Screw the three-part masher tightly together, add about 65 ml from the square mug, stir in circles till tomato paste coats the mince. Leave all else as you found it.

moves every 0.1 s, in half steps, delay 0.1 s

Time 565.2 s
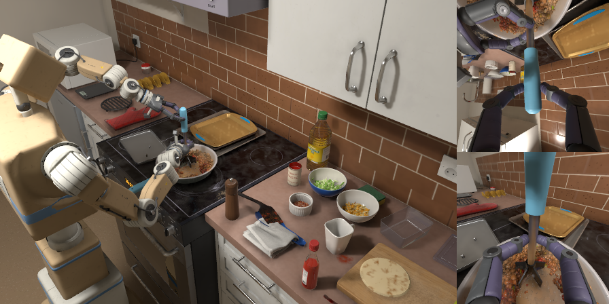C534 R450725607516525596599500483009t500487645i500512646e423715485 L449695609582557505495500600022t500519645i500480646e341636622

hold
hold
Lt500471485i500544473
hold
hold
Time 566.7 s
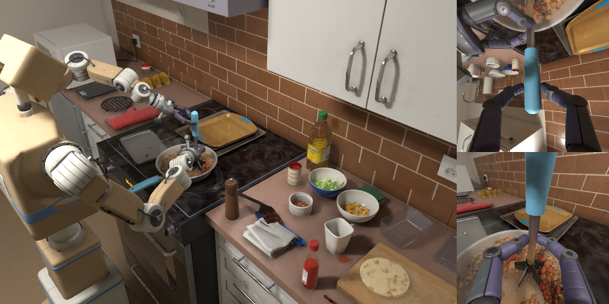C534 R463725596516525596599500483009t500487645i500512646e429715476 L462695598582557505495500600022t500519645i500480646e353638613

R438496445 L435496445e486482508
R419498474 L419498474e467484526
R414498504 L415498505
R421498533 L422498534
R436498554e469502548 L436498557
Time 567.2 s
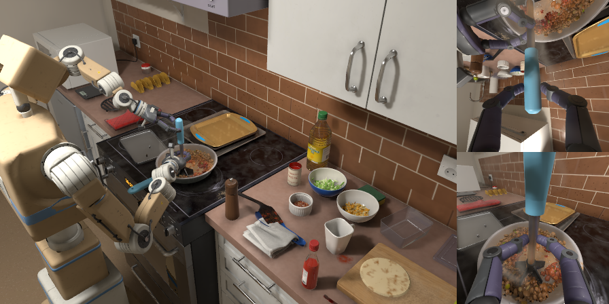C534 R446725584516525596599500483009t500487645i500512646e419723465 L445695587583556505494499600022t500519645i500480646e347633616

R459498574t500528484i500457468 L462498574
R486496584 L489496585
R517498580 L518498578
R543498567 L544498565e511512498
R566496542 L566496542
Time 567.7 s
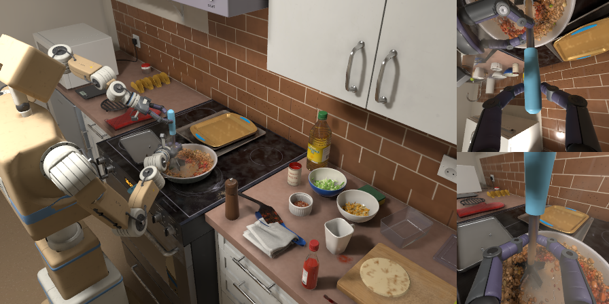C534 R439725604516525596599500483009t500487645i500512646e416720482 L439695606582557505495500600022t500519645i500480646e333636626

R581494517 L580494516
R584496487 L580496483
R576496459 L571496456
R558496433e538500453 L553494431
R533496418 L530496418
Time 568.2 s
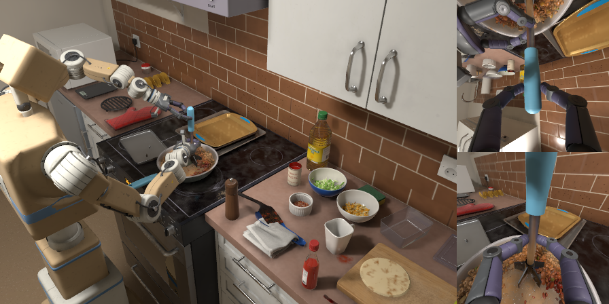C534 R459725607516525596599500484009t500487645i500512646e426713487 L459695609582557504495500600022t500519645i500480646e348639618

R500496415 L499496414e527492470
R472496420 L469496420e510486485
R443496436 L441496437e490482504
R425498458 L424498459
R417498490 L417498490
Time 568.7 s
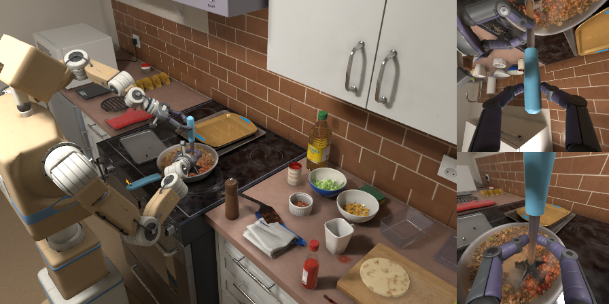C534 R457725586516525596599500483009t500487645i500512646e425720467 L456694588582556505494499600022t500519645i500480646e353636612

R415498517 L417498517
R429498544 L430498546
R444498566 L447498569e432502547
R472498578 L475498581
R501498581 L504498581
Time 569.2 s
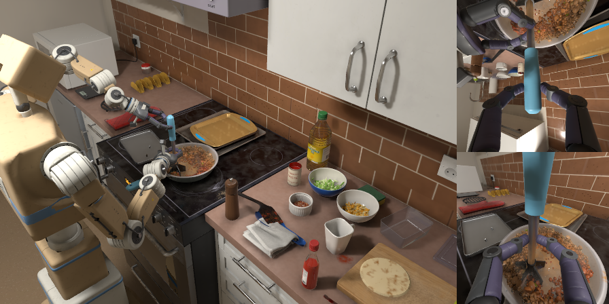C534 R439725593516525596599500483009t500487645i500512646e413723472 L437695595582556505494500600022t500519645i500480646e338634623

R531496572 L534498572
R556496557 L557496556
R577496530 L575494528
R583496501 L582496500e568508458
R579496470 L576496467
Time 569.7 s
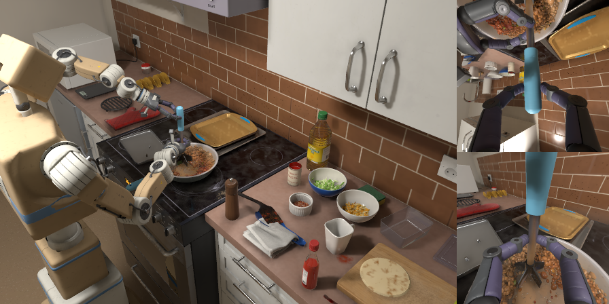C534 R449725610516525596599500484009t500487645i500512646e419715489 L448695613582557504495500600022t500519645i500480646e339639624

R568494444e546492468 L564494443
R545494425 L541494424
R519496414 L516496411
R486498415 L483498415
R457496425 L456496426
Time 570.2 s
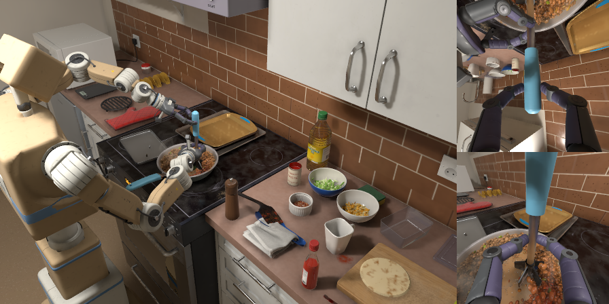C534 R463725596516525596599500483009t500487645i500512646e428716478 L463695598582557505495500600022t500519645i500480646e354639612

R433496445 L432496448e481482512
R417498473 L419498474e467480526
R414498504 L413498507
R418496530 L420498534
R434498556 L437498559
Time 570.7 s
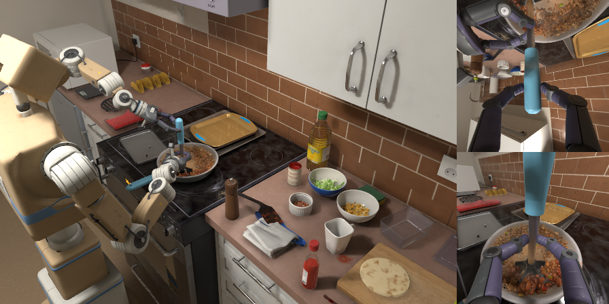C534 R447725585516525596599500483009t500487645i500512646e416723466 L445694587583556505494499600022t500519645i500480646e347635617

R456498573 L461498575i500544472
R489498582e506480577 L491498582
R517496580 L520496580e480510513
R546496564 L549496564e513510496
R566496542 L566496542e540512482
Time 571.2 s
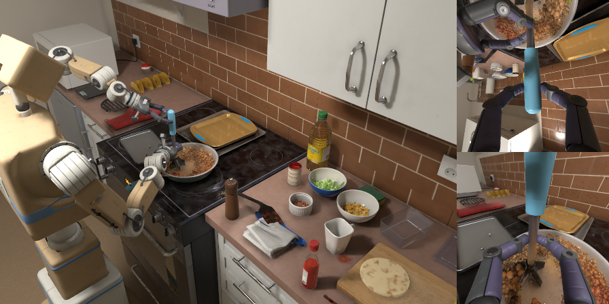C534 R439725604516525596599500483009t500487645i500512646e413720483 L439695607582557505494500600022t500519645i500480646e333637627

R579496514 L579496511
R583496486 L580496483
R572496457 L570496454
R556496434 L552494432
R528496419 L524496417
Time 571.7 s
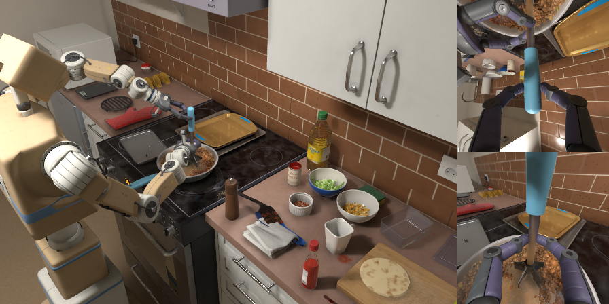C534 R459725606516525596599500484009t500487645i500512646e425713487 L459695609582557504495500600022t500519645i500480646e348640618

R502496414 L499496411e528492468
R469496420 L469496420e509486486
R450498435 L450498437e494490503
R462498462 L460498463e491494505
R483498488
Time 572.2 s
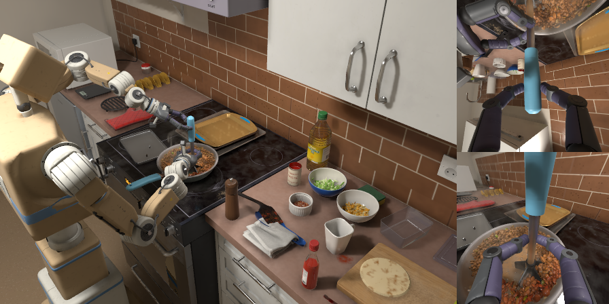C534 R458725586516525596599500483009t500487645i500512646e422721469 L457694588582556505494499600022t500519645i500480646e353638612

hold
hold
hold
hold
hold
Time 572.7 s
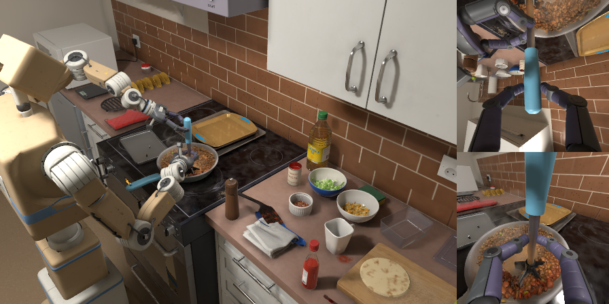C534 R456725585516525596599500483009t500487645i500512646e421721468 L456695587582557505495500600022t500519645i500480646e353637612

L497498500
hold
hold
hold
hold
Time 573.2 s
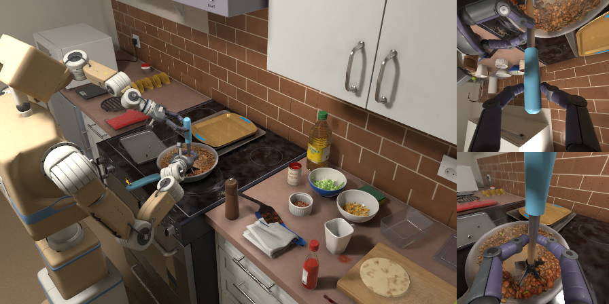C534 R456725585516525596599500483009t500487645i500512646e421721468 L455695587582557505495500600022t500519645i500480646e353637612

hold
hold
hold
hold
hold
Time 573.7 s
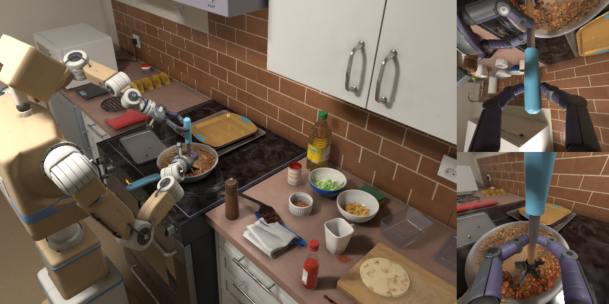C534 R456725585516525596599500483009t500487645i500512646e421721468 L455695587582557505495500600022t500519645i500480646e353637612

hold
hold
R452498504 L452498504
R409498514 L409498514
R401494543e449510531 L404494543
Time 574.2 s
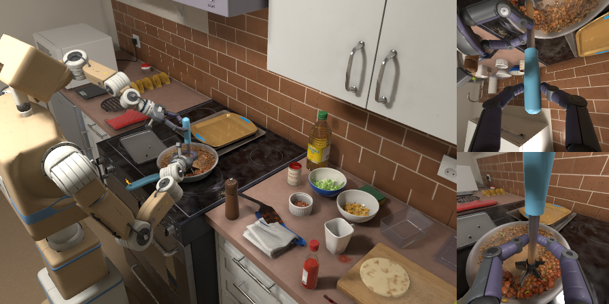C534 R453725585516525596599500483009t500487645i500512646e419722468 L452695587582557505494499600022t500519645i500480646e350637615

R428494572 L429494574
R470498588 L471498590
R507498592 L509498592e464514523
R542496581 L547496579e501510501
R570496558 L570496555e540512482
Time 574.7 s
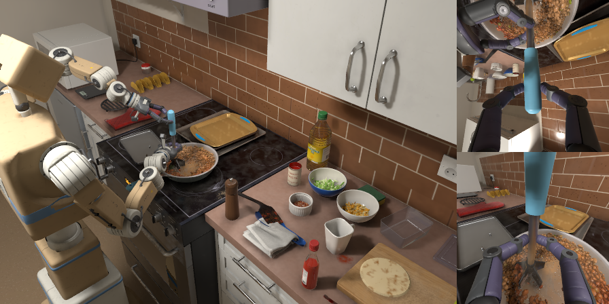C534 R439725604516525596599500483009t500487645i500512646e412720483 L438695607582557505495500600022t500519645i500480646e333638627

R589494519 L586494516e566510463
R593494485 L590494482
R580494448 L575494446
R555496421 L552494418
R519496406 L515496401
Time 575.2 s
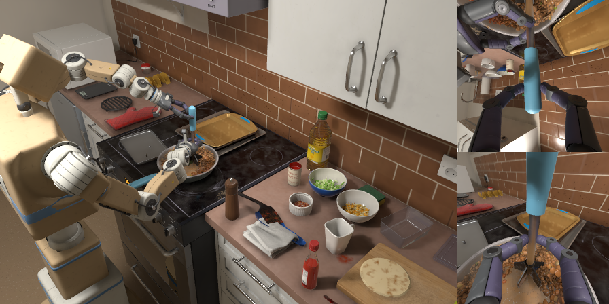C534 R461725607516525596599500484009t500487645i500512646e425713489 L460695610582557504495500600022t500519645i500480646e349641617

R482496405 L478496403
R446496422e470536427 L443496422e493484504
R418498448 L418498450e472478520
R403498487 L406498490e452486539
R407498524 L408498528e433494551
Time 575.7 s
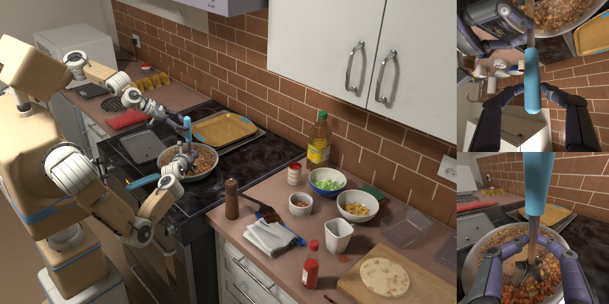C534 R454725586516525596599500483009t500487645i500512646e419722469 L453695588582556505494499600022t500519645i500480646e350637615

R429498558 L429498561
R455498580 L456498582
R493498589 L494498590
R525496586 L528496586
R560496564 L561496563
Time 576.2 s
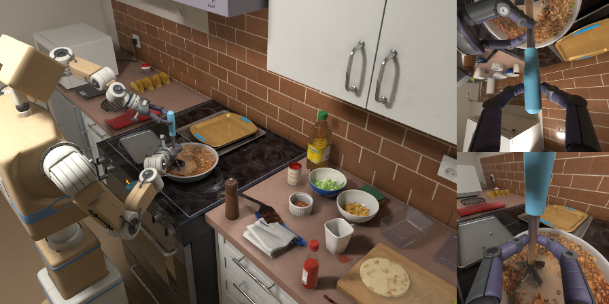C534 R439725602516525596599500483009t500487645i500512646e410721482 L438695605582556505494500600022t500519645i500480646e333639627

R584496534 L584496534e561510468
R591494492 L589494490e578506452
R589494458 L585494456e583510442
R563496427 L561496424e568506444
R531494411 L529494408t500472486i500545471
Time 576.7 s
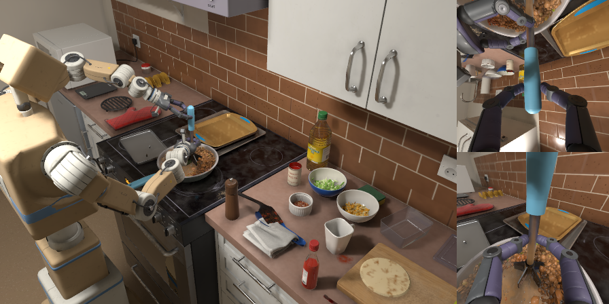C534 R460725608516525596599500484009t500487645i500512646e423713490 L459695611582557504495500600022t500519645i500480646e348642618

R493494405 L489494403
R458498414e477538423 L453496415
R426498441 L426498444
R408498474i500456467 L410498477e459484533
R406498514 L409496517
